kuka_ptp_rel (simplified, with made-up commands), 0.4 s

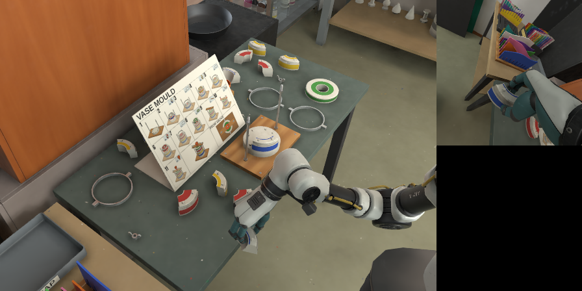R joints 1 25 130 40 -87 -14, 409 -234 196, 6 0 -100, 81 58 5, 28, tips 15 26 124, 23 68 125, 6 69 125, -10 43 56, -22 41 51. Torso joints 444. Base. Camera 430 367 1148, 7 -69 -72, -99 -10 0

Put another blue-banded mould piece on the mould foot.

PTP_REL {A1 0.02, A2 -0.05, A3 -0.01, A4 -0.04, A5 -0.04, A6 -0.02}
GRIP(13.0)
SET_base({forward -17.7, left -30.0, turn_left 1.79})
